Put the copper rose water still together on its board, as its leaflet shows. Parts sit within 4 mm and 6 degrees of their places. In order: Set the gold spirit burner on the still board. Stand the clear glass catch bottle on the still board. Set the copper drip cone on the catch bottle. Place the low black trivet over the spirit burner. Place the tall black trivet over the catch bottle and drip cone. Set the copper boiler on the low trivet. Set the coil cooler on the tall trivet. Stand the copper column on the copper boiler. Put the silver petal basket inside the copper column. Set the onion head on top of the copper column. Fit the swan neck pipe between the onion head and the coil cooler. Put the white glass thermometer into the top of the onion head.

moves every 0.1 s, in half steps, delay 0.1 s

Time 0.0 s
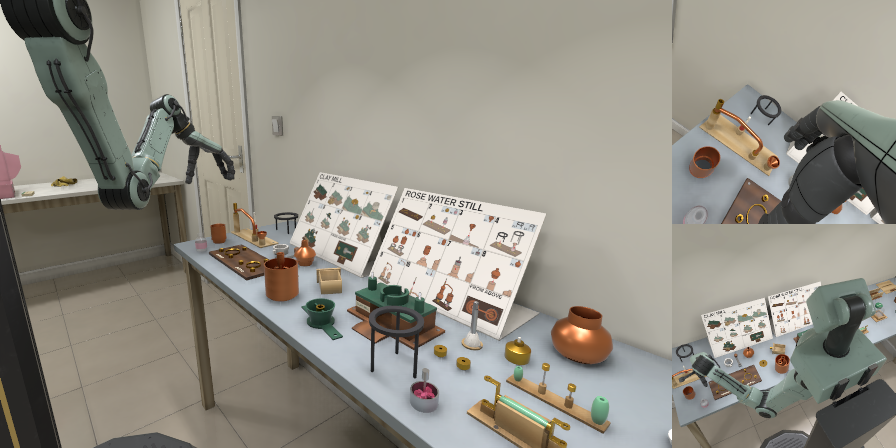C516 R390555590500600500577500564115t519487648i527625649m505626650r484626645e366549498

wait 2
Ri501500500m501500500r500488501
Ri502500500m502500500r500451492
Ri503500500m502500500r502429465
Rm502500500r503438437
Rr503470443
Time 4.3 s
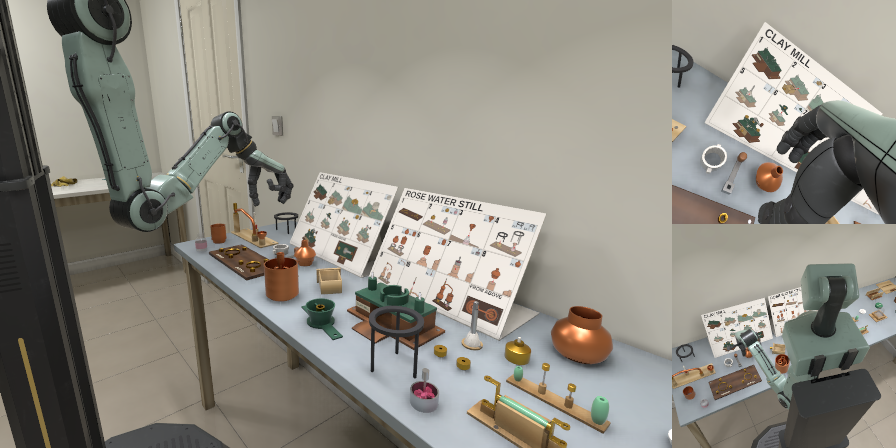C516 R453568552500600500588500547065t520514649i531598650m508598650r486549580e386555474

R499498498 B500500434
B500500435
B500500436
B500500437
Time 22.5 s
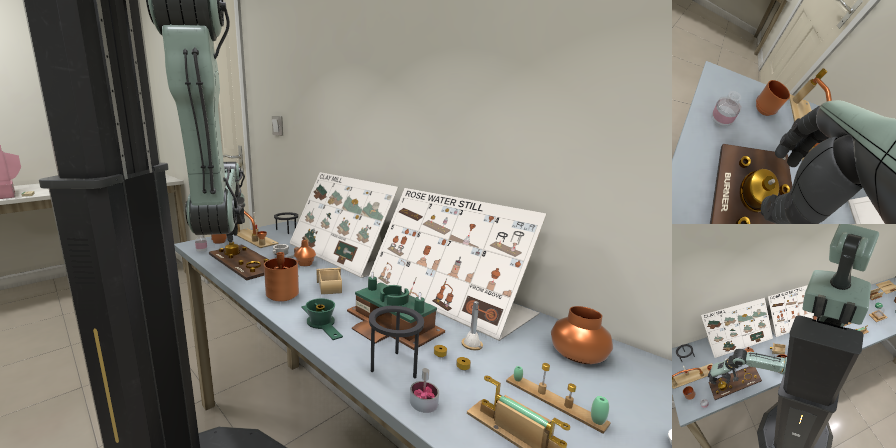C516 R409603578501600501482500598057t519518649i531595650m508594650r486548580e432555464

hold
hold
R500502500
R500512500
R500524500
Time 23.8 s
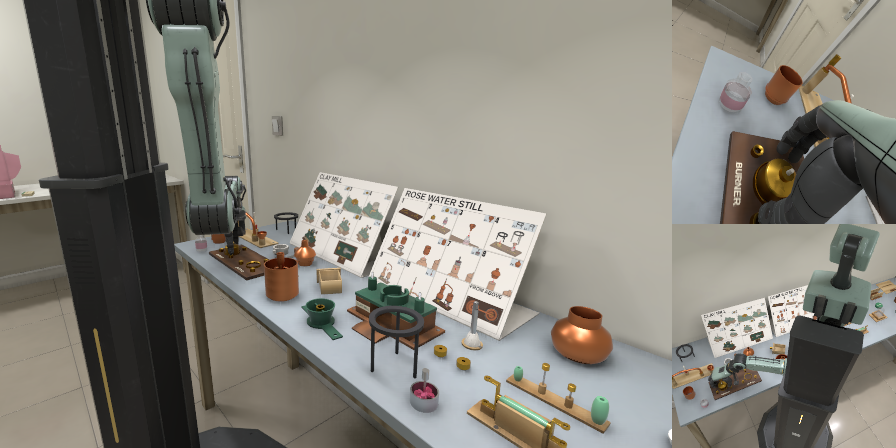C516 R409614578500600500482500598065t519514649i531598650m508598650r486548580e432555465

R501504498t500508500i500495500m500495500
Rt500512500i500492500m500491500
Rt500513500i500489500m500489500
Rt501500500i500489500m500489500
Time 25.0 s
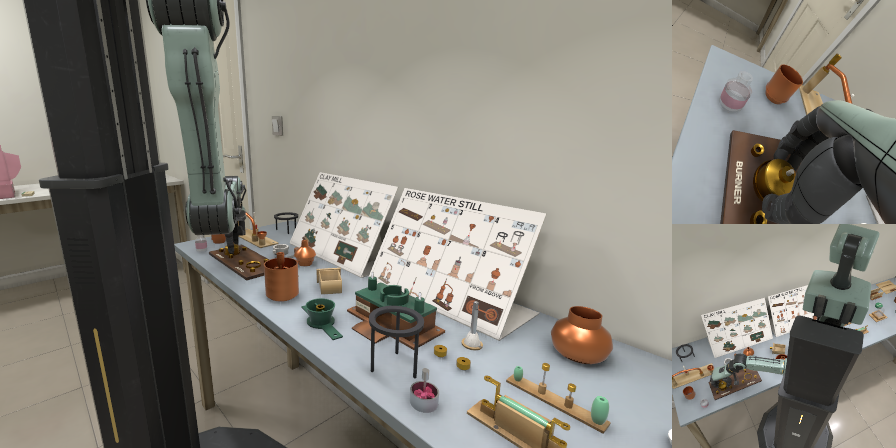C516 R409614578500600500482500598041t519523648i530584650m508583649r486548575e432555464

R500494500t500505499i500497499m500498499
R500484500t500509499i500494499m500495499r500501498
R500476500t500510499i499493499m500494499
R500472500t501511498m500494499r500501498
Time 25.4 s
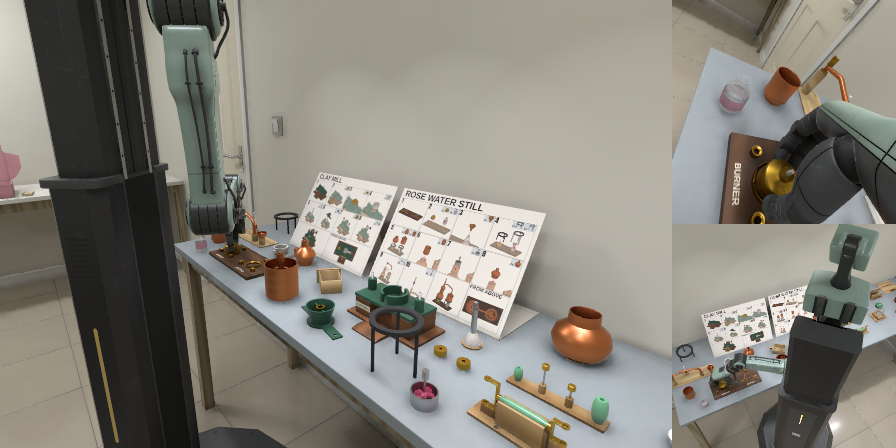C516 R409611578500600500482500598040t519523649i531583650m508583649r486549572e432555464

R500482500t501513498i499493499m500493499
Rt501515497i499492498m500493498r500501498
R500498500m500492498
Rt501516497i499491498
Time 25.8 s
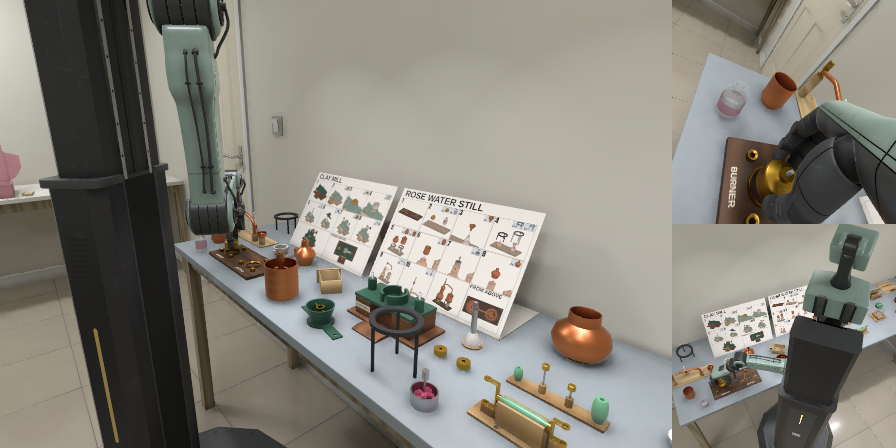C516 R409609578500600500482500598040t519523648i531582650m508582650r486550571e432555464

Rt501517497m500491497r500501499
R500498502t502519497i499491498r500501498
R500498502500500498500
R500504502
R498508500500500498500
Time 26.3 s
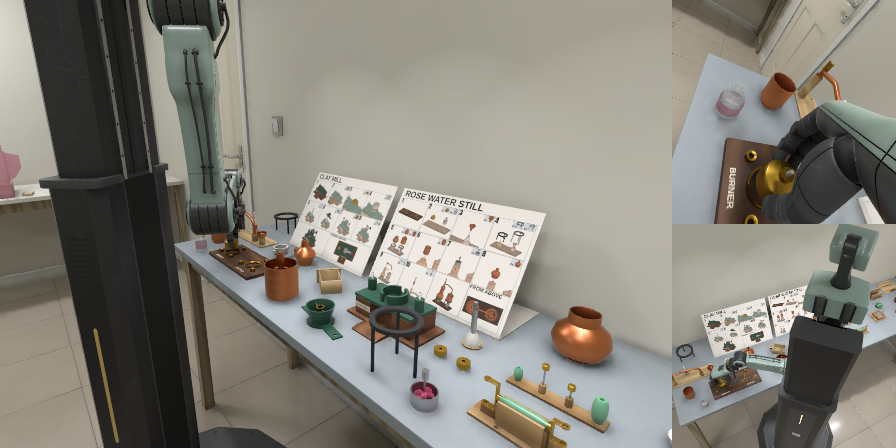C516 R409609578501600500482500598039t519524649i531582650m508582650r486552568e432555465

R500506500
R500502500
hold
hold
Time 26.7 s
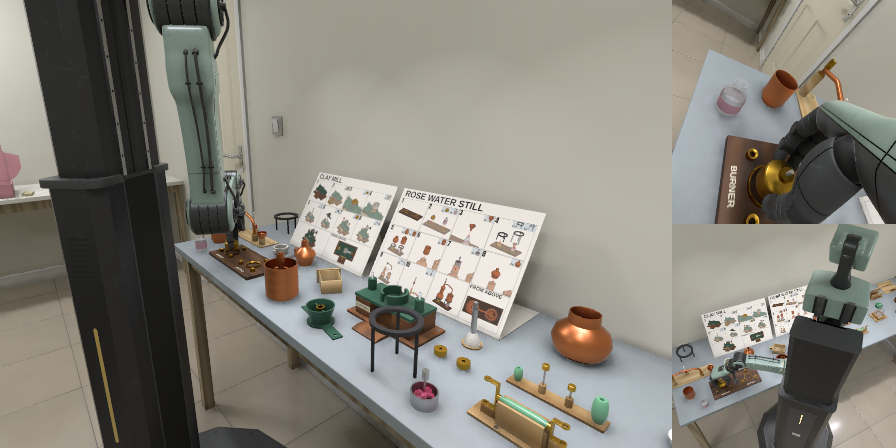C516 R409610578502600500482500598039t520524649i531582650m508582650r486551568e432555465

R500502500
R500506500498500500500
R500508500
R500508500
R500508500
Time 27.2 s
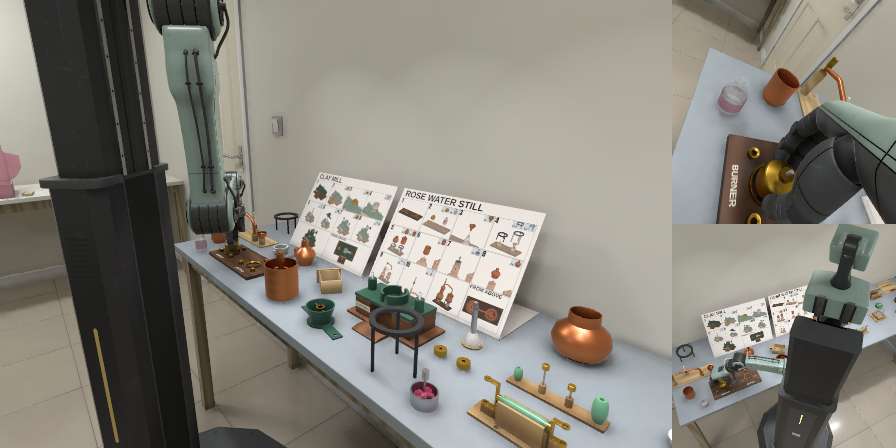C516 R409611578501600499482501598039t520524649i531582650m508582650r486551568e431555465

R500510500
R500508500
R500508500
R500506500
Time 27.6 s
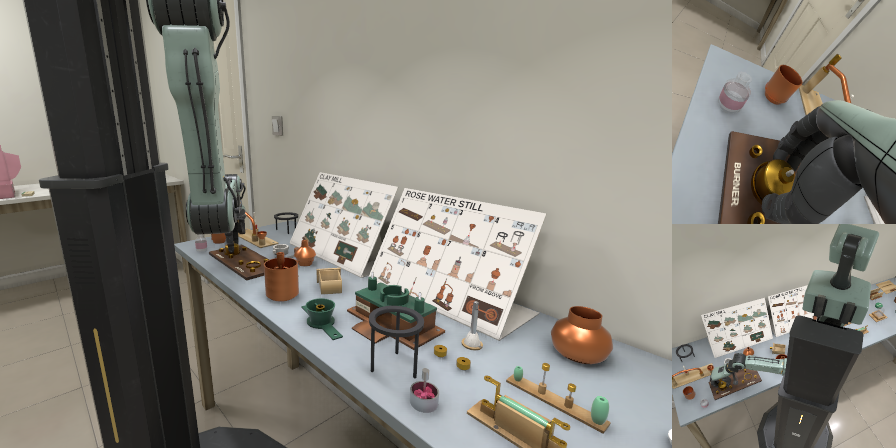C516 R409614579501600499482501598039t520524649i531582650m508582650r486551568e431555465

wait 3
Rt501514498i499493499m500493498r500500499
Rt500505499i500498499m500498499r500500499
Rt500499500i500501500m500501500r500500501
Rr500500501
Rt500499500i500501500m500501500
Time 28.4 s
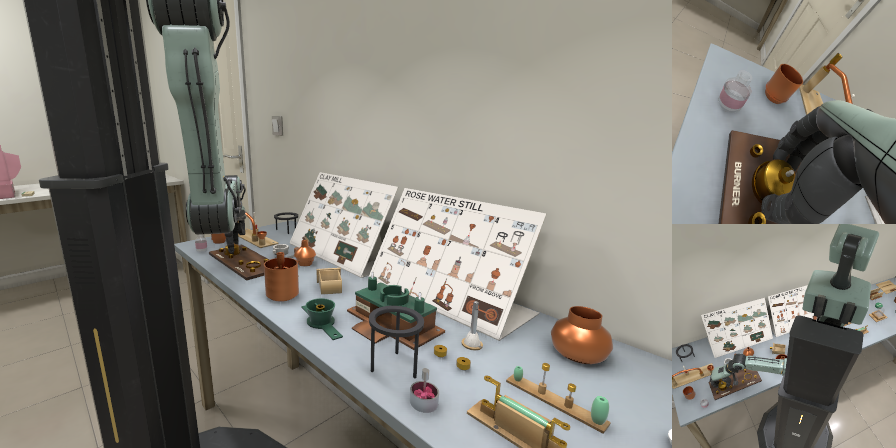C516 R409614579501600499482501598043t519521649i531584650m508584650r486551568e431555465

Ri500501500m500501500
Rt500497500i500503500m500503500
Rt500494500i500508500m500509500r500499503
Rt500493500i500509500m500510500r500499506
Rr500499506
Rt500494500r500499506
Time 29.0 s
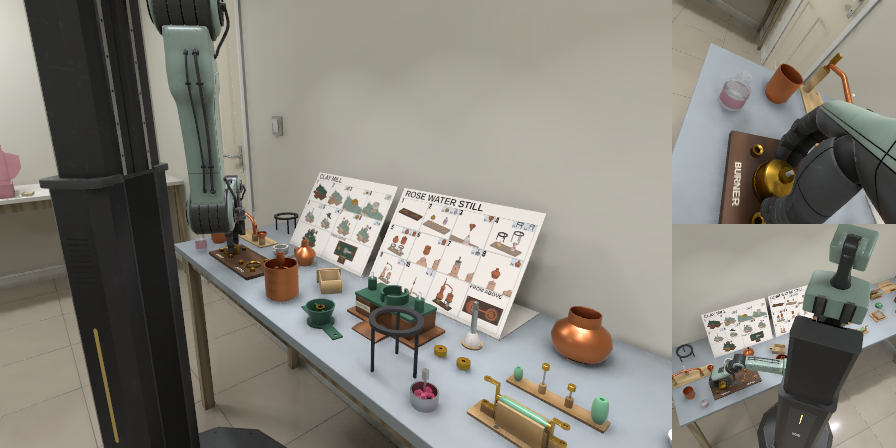C516 R409614579501600499482501598052t519519649i531591650m508591650r486551571e431555465

Rt500494500r500498505
Rt500494500r500498504
Rt500493500r500499503
Rt500493500
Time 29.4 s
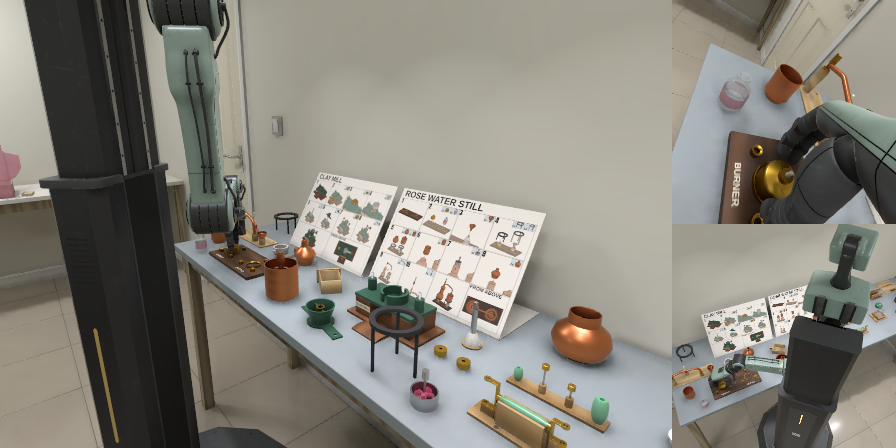C516 R409614579501600499482501598057t520518648i531594650m508594650r486548579e431555465

Rt500493500
Rt500492500
R500500498
R499490496
R500476498t500499500
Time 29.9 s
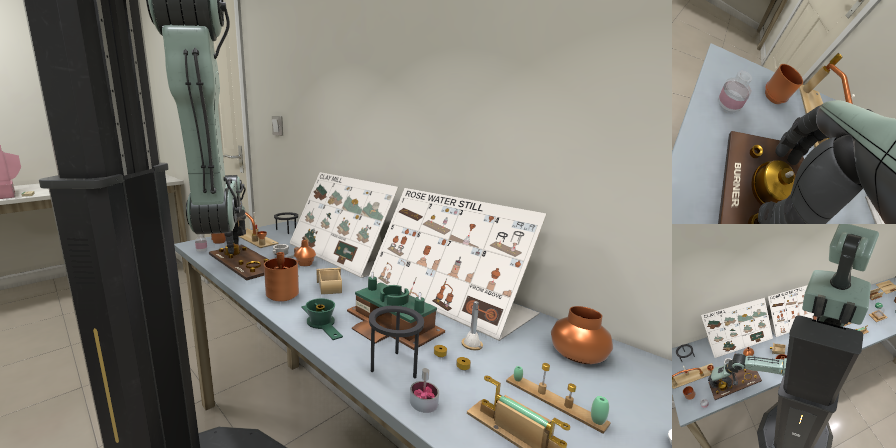C516 R409613578501600499482501598064t520511648i531594650m508594650r486548580e431555465

R500456500t500505500
R499444502t500504500i500499500m500499500
R485448508t500506500
R466458514500498500500i500498500m500498500
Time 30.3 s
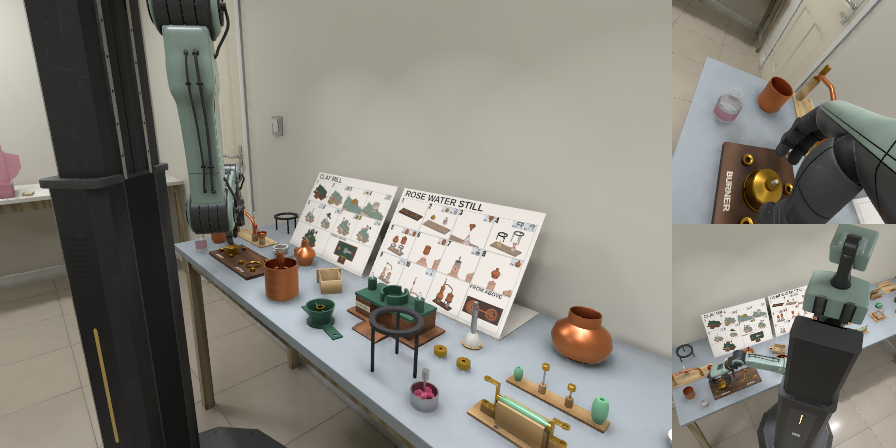C516 R407603579501600499482501598059t520515648i531593650m508594650r486548580e431555466

R440470525500488500500t500509499i499495499m500496499r500500498
R422482533500478500500t500502500i499500500m500499500r501500500
R422488535500476502500i500502500m500501500r500500501
R429494531500478502500r500500501
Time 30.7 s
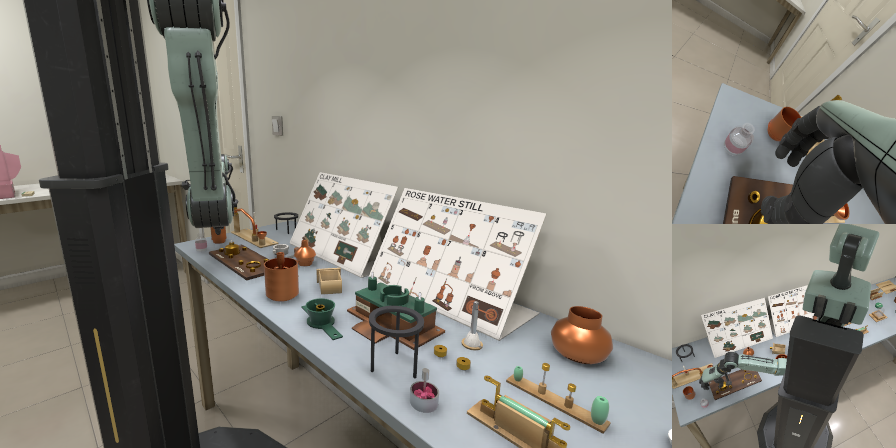C516 R392598586501600500470501595052t520520648i530592650m508592650r487548579e427553476

R435506528500480502500
R437516528500482502500
R450518522500490502500
R466514514
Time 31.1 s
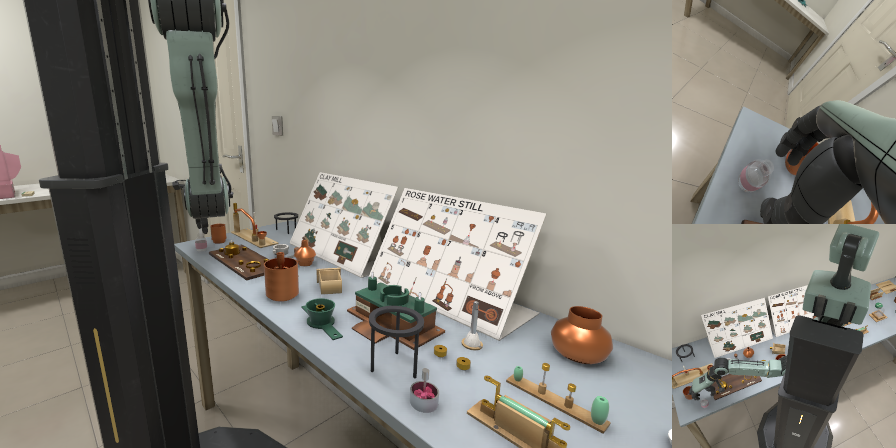C516 R379600591501600499458501591055t520519648i531593650m508593650r487548580e422550485

R485508506
R496500501
hold
hold
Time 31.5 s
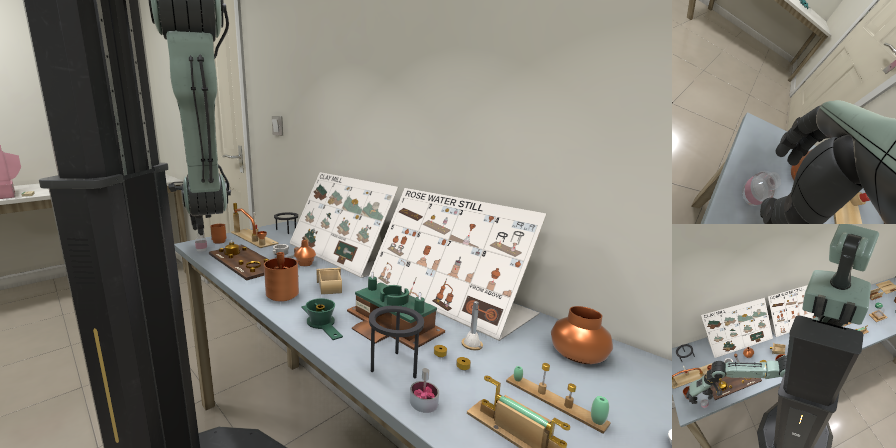C516 R377601592501600500458500591055t520519648i531593650m508593650r487548580e422549486

R500514500
R500528502
R500544500
R500552500
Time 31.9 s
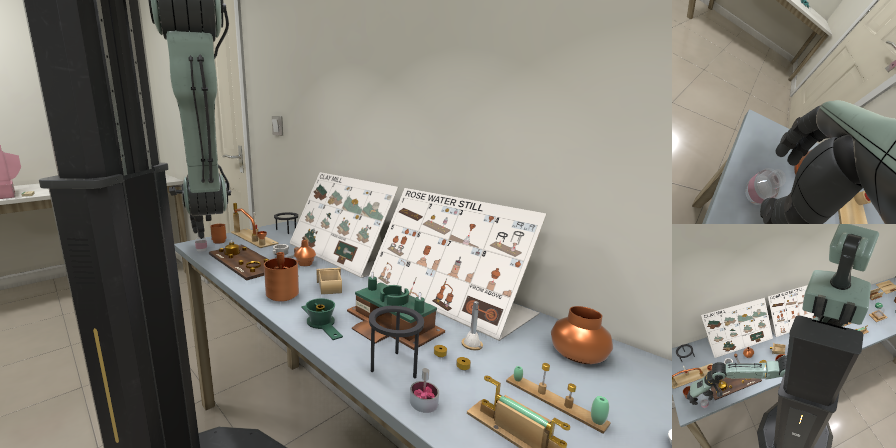C516 R377605592500600500458500591055t520519648i531593650m508593650r487548580e422549486

R500544500
R500528500
R502512500
R501504498
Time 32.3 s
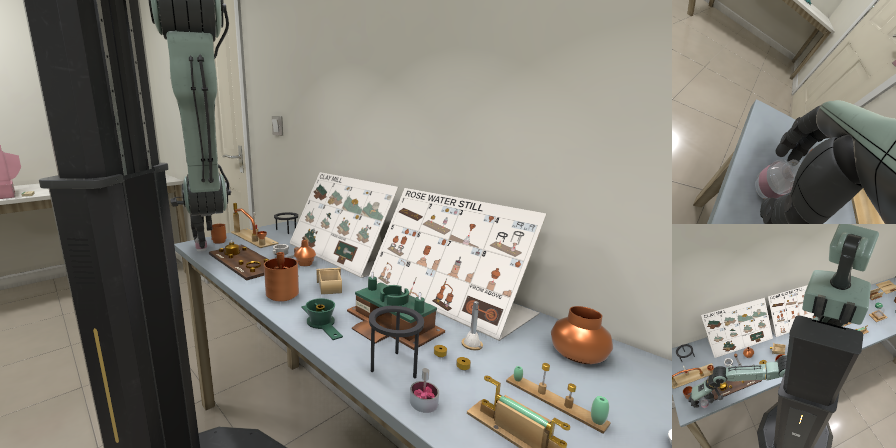C516 R377614592500600500458501591055t520519648i531593650m508593650r487548580e422549486

hold
Rt500502500i500499500m500499500
Rt500505500i500495500m500495500
Rt500509500i500492500m500492500
Rt500511500i500489500m500489500
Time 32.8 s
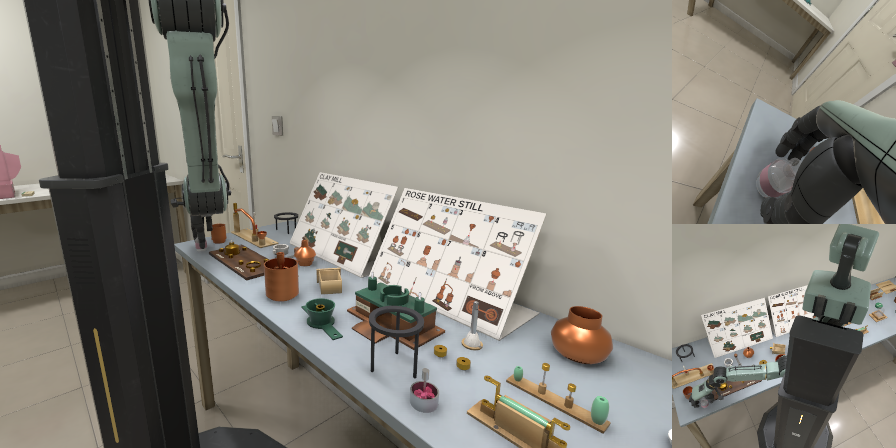C516 R377614592500600500458500591049t520522648i531591650m508590650r487548580e422549486

Rt500510500i500489500m500489500
Rt500501500i500499500m500499500
Rt500506499i499498499m500499499r500500498
Rt501513497i499496499m500497498r500500496
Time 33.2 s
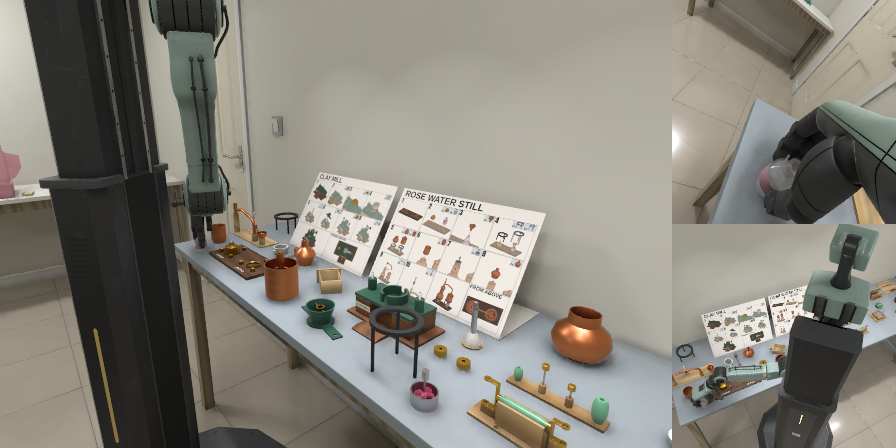C516 R377614592500600500458500591035t520529649i531583650m508583650r487548579e422549486

R500498500t501516496i499493498m499494497
R500492500t501516496i499490498m499491497r500500496
R500484500r500500497
R500476500m500491498r500500497
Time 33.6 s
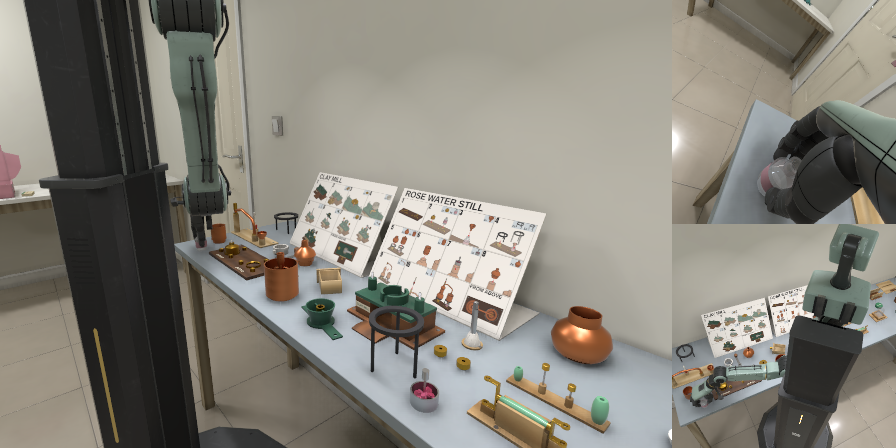C516 R377612592500600500458500591032t520531648i531582650m507582649r487548574e422549486

R500472500r500501497
R500482500r500501497
R500494500
Rt501516496r500501497
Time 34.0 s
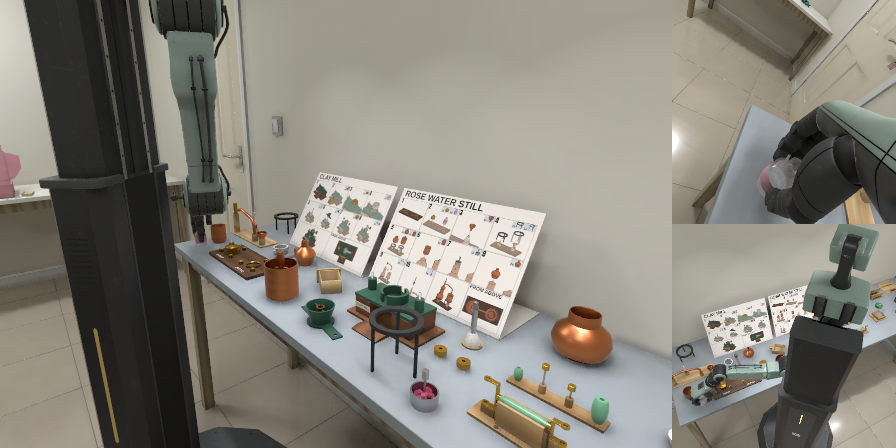C516 R377609592500600500458500591032t520531648i531582650m508582649r487549571e422549486

hold
R502498500
R509494494r500501498
R519488485500502502500
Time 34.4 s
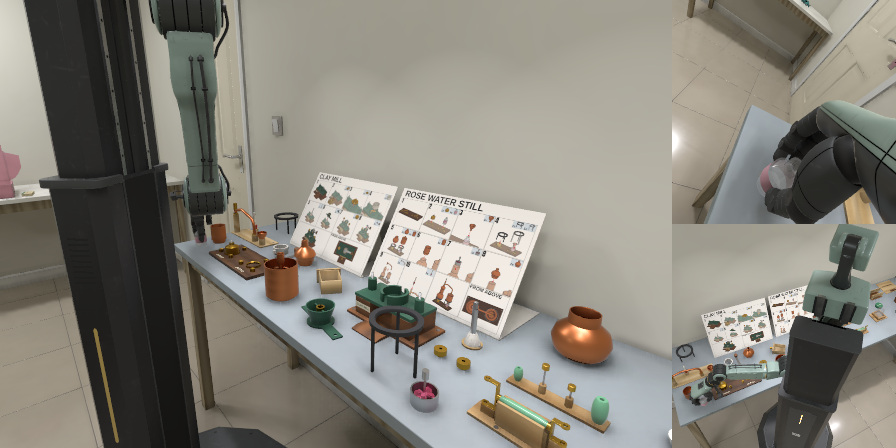C516 R377608592500600500458500591032t520531648i531582650m508582649r487550569e422549486

R539476472500508502500
R555468462500514500500
R565462454500520500500
R572458448500528500500
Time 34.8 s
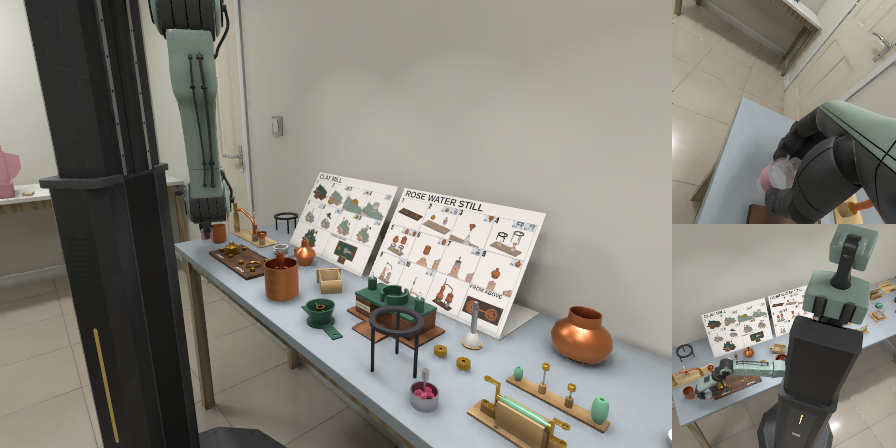C516 R386602586499600501465499594032t520531648i531582650m508582649r487551567e426552478

R574460447500530498500
R572466450498528499500
R560478457498524500500
R549490464500520500500
